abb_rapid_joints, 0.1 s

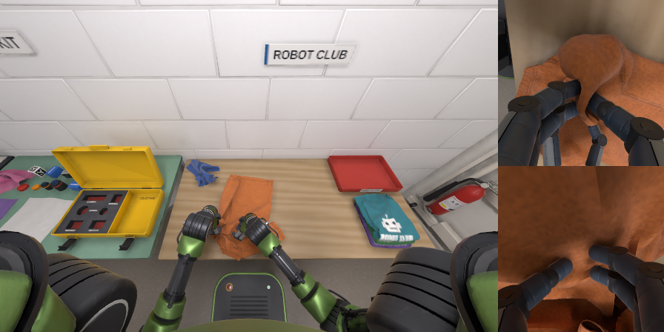R joints -42 -15 111 -17 -60 -106, 356 59 21, -1 50 -87, -94 28 17, 16, tips 0 -17 146, 12 16 147, -12 15 146. L joints -17 -26 135 -9 -70 -158, 350 143 98, 0 -10 -99, 100 6 0, 0, tips 0 11 146, 12 -5 148, -12 -5 147. Torso joints 657. Base. Head 0 52. Camera 106 1 856, 62 0 -79, 0 -100 0
T_ROB_R: MoveAbsJ [-41.7,-15.3,111.5,-16.5,-60.2,-105.5], vmax, fine, tool0;
T_ROB_R: g_MoveTo 15.6;
T_ROB_R: Set_thumb [0.0,-17.0,145.6];
T_ROB_R: Set_index [11.5,16.0,146.6];
T_ROB_R: Set_middle [-11.5,15.4,146.4];
T_ROB_L: MoveAbsJ [-16.6,-25.8,134.8,-8.8,-69.8,-157.9], vmax, fine, tool0;
T_ROB_L: g_MoveTo 0.0;
T_ROB_L: Set_thumb [0.0,10.6,146.1];
T_ROB_L: Set_index [11.5,-5.0,147.5];
T_ROB_L: Set_middle [-11.5,-4.9,146.6];
Set_torso [656.8];
Set_base [0.0,0.0,0.0];
Set_head [0.1,52.0];

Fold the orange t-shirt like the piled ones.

T_ROB_R: MoveAbsJ [-41.6,-15.3,111.4,-16.5,-60.2,-105.5], vmax, fine, tool0;
T_ROB_R: g_MoveTo 17.1;
T_ROB_R: Set_thumb [0.0,-18.4,145.3];
T_ROB_R: Set_index [11.5,15.5,147.3];
T_ROB_R: Set_middle [-11.5,15.7,147.0];
T_ROB_L: MoveAbsJ [-12.5,-26.0,136.4,-7.8,-71.4,-158.5], vmax, fine, tool0;
T_ROB_L: Set_thumb [0.0,-9.6,136.0];
T_ROB_L: Set_index [11.5,11.3,139.7];
T_ROB_L: Set_middle [-11.5,8.4,140.1];
Set_base [0.1,0.0,0.0];
Set_head [0.1,52.1];
